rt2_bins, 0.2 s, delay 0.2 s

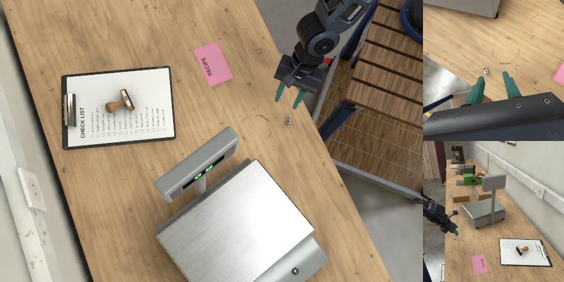R 475 419 993, 1 42 -91, 100 -2 0, 40. Camera 510 882 2115, 9 -24 -97, -92 -38 1

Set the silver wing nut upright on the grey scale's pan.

0 127 132 120 128 129 129 163
